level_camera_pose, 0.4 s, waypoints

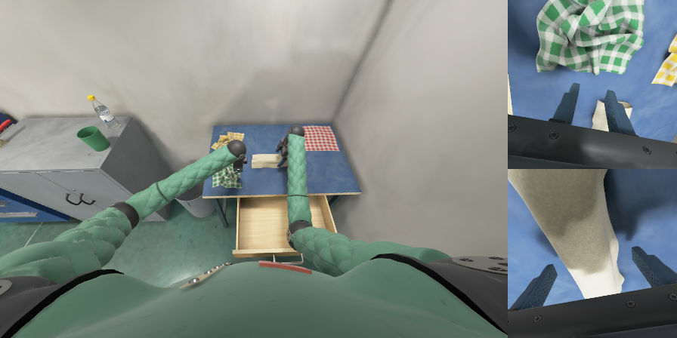R 152 805 663, -33 95 0, 1 0 -100, 108. L -78 756 556, -1 96 26, -1 -26 96, 37. Base. Camera 1655, 0 81 58, 100 0 0
R538701416467595500501500400108 L480689389499596526499474596037 B500500500

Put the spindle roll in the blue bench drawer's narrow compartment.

R537708415466594498502499400108 L480689389499596527499473596037
